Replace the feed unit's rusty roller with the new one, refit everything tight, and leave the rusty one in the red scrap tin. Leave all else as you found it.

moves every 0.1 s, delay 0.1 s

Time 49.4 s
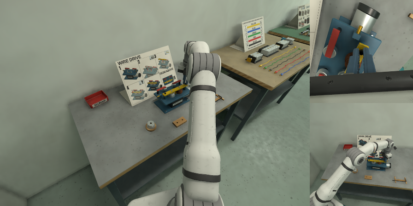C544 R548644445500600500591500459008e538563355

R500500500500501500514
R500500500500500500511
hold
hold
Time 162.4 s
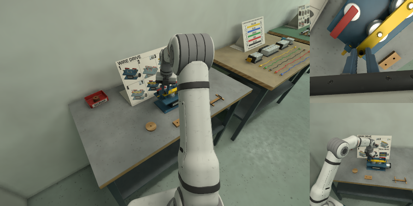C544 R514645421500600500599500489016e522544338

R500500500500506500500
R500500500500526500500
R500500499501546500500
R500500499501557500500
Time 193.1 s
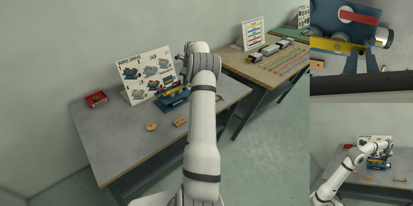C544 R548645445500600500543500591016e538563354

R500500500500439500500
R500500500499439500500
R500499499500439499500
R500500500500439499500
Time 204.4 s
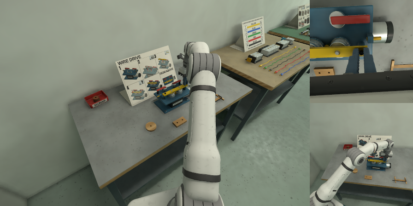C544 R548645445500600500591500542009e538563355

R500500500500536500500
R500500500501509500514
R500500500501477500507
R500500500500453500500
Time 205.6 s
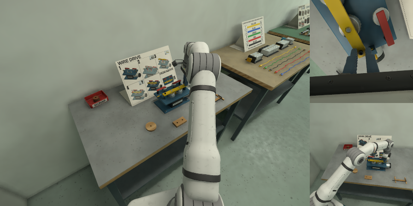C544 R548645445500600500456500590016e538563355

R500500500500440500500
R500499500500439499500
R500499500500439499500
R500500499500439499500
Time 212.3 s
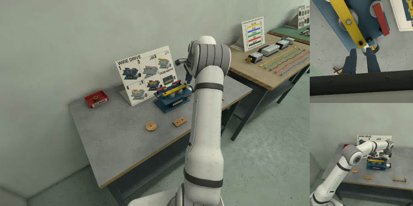C544 R553640444499598519463482591019e540552346

R515503496508470493500
R517504495508469491500
R519505494508468489500
R520506493508467488500
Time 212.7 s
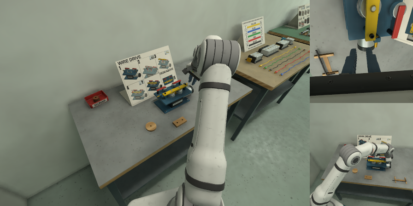C544 R559642443500596529428479567019e543548341

R522507493508467486500
R524508493508468484500
R525509492507468482500
R526510491506468480500
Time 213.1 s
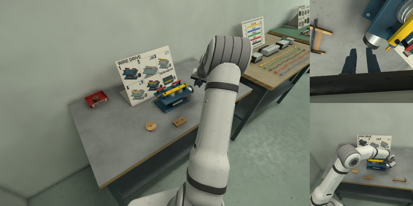C544 R569645440504591541403494523019e546544337

R527511491505468478500
R527512491504469477500
R527512491503469475500
R526512491502470474500
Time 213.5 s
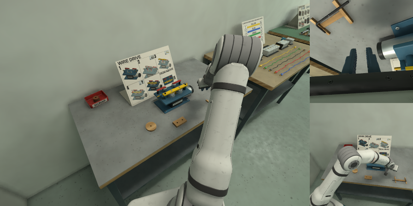C544 R582651436513584552409531473019e550544335

R525512492501471474500
R524511493501475473500
R521510494502478473500
R518508494502480474500
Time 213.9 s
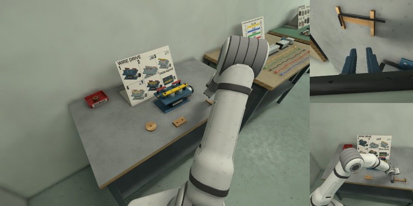C544 R590655433523577560437558448019e553545335

R517509494498480475500
R518510493493479476500
R515510494492480475500
R514509495493481474500
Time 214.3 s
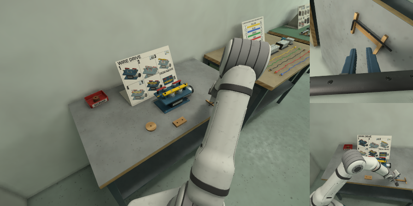C544 R597659431530571563480570431019e556547336

R512508496494482475500
R510506497494483476500
R507505498494485478500
R505505499494486479500
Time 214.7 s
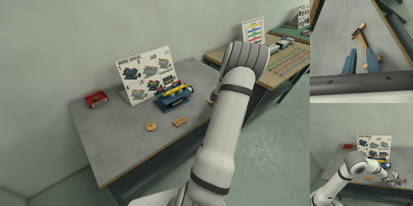C544 R602662430538565566522563426019e557549338

R504504499495488482500
R503503499496490484500
R502502500496493488500
R501502500497495492500
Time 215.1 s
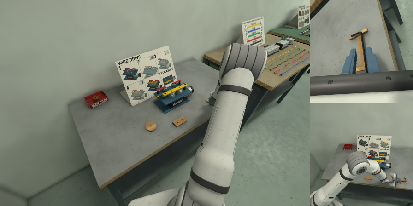C544 R603664430543559568548549427019e558551340

R500501500
hold
hold
R499505502500500499493
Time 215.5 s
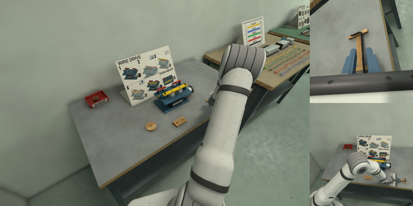C544 R603664430543559568550547428019e558552340

R497511504499499499500
R496514505
R496514505
R497512505
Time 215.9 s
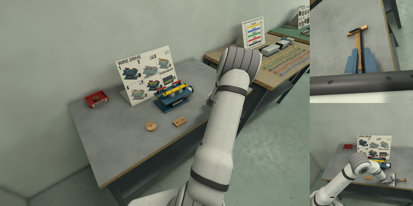C544 R602669431543559568551546428012e558555344

R497511505
R497509504
R497507503
R498505502
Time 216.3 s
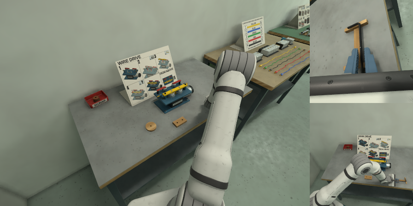C544 R600674433543559568551546428012e558559347

hold
hold
R500501501500499500488
hold
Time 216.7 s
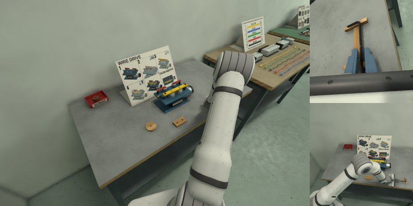C544 R600674433543559569552546428012e558559347

hold
hold
hold
hold
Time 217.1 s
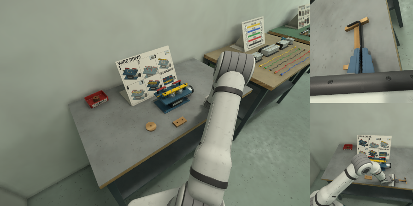C544 R600674433542559569552546428004e558559347

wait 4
R500493499
R500486499
R500485500502500500500
R500489501503501500500
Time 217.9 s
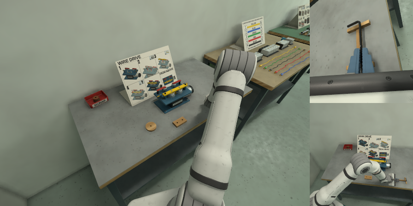C544 R600670433542558569552547429004e557556345

R500491501505502502500
R498489500507503505500
R498488499508505508500
R497487500509506510500
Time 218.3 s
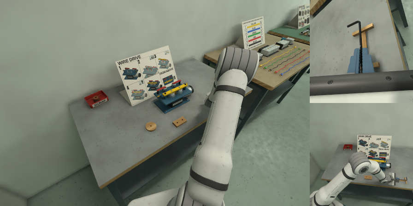C544 R600665433542555572545557431004e557554343

R495485500511506512500
R494484499512506514500
R493482499512506515500
R491481500513506517500
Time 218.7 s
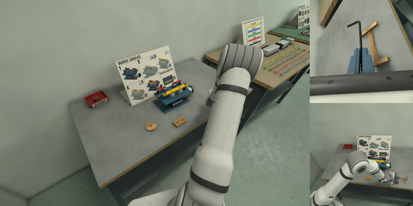C544 R597657433538550578522577440004e556550340

R488481499514507519500
R487480498514507521500
R485479497514506523500
R484478498514505524500
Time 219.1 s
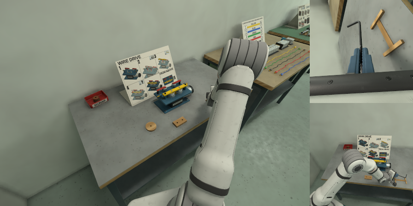C544 R592650432532545583494589454004e554545335

R481478497514505526500
R479478497513505528500
R478478496513504530500
R477479496512503531500
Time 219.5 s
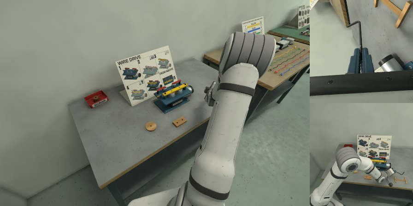C544 R583641431521539590455585473004e552540329

R475480496511502533500
R474480495509502534500
R473481495508501535500
R472482495506500536500
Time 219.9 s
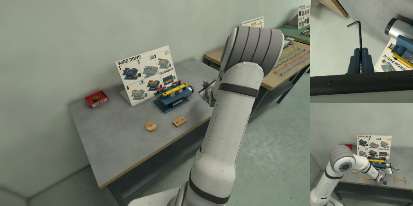C544 R572632429506533594419556485004e549535324

R472484495504499536500
R473485494502499537500
R473487494500499537500
R473488495498498537500
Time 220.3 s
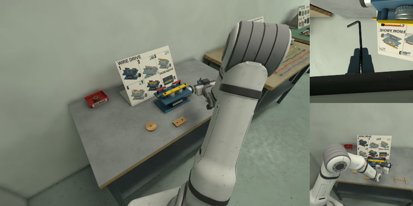C544 R559625426486529595401500486004e547532320

R474491495496498537500
R476492494494498536500
R477494494492497535500
R478497495491497534500
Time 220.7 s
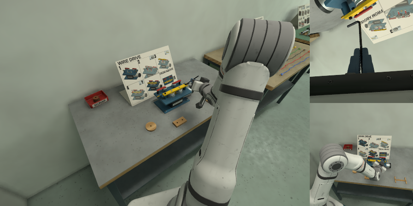C544 R548622424469527591415449486004e547531318

R480499495489497533500
R481501495487497531500
R483502495486498529500
R485504496485498528500
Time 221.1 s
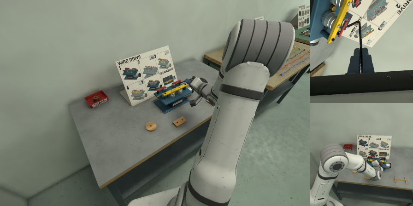C544 R541623422454527585446416497004e547532319

R488506497484498526500
R490507497484498524500
R491508497484499522500
R492508497485499520500
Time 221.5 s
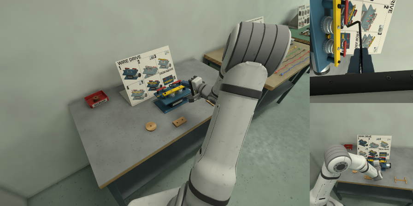C544 R536626420443528577477404518004e549534322

R494509498485499518500
R496509498486499516500
R497509499487499514500
R498509498489500511500
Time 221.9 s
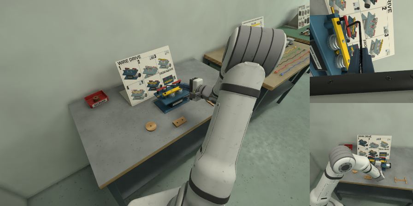C544 R535629420436530571496407536004e551537326

R499508499491500509500
R499506499492500506500
R499504500495500503500
hold
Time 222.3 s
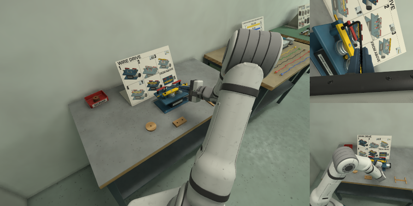C544 R534632419433531567505411546004e552538327

hold
hold
R501502498499500501500
R501505497
R501506498
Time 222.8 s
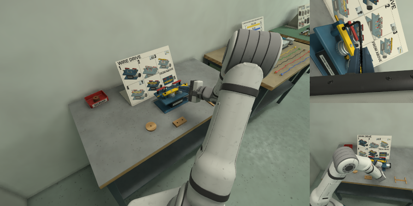C544 R534634419433531567506412547004e552539328

R500505500
R499503501
R499502501
R499501500
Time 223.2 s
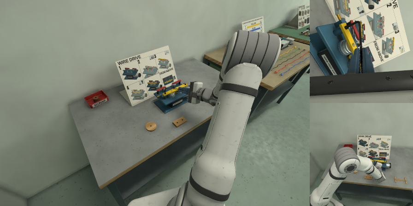C544 R534635419433531567506412547004e553540329

R500501498
hold
R502501498
hold
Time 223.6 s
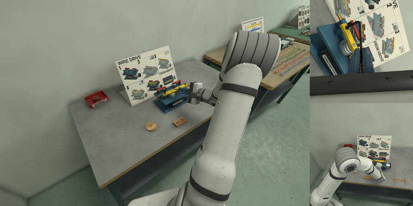C544 R534635418433531567506412547004e553540329

R502500501
R501500502
R500500502
R499501502500500499500
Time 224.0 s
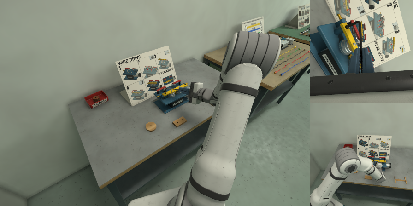C544 R535635419432531567506412547004e553540329

R498501501
R499501500
R500502499
hold
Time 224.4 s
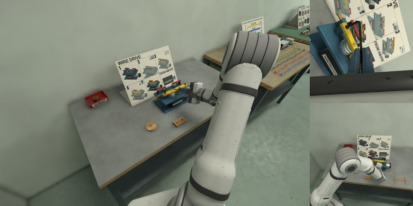C544 R534636419433531567506412547004e553540330

R500502500
R500501500
hold
hold
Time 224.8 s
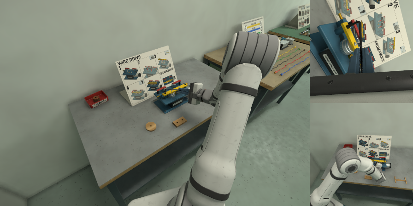C544 R534636419433531567506412547004e553541330

R499500496500506499500
R497500491500513499500
R496499487500518499500
R495499486499519500500
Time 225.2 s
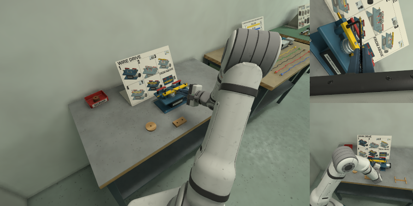C544 R534636415448532579515412545004e549536325

R493500486499520501500
R491499485500521501500
R489499484500522501500
R487499485500522501500
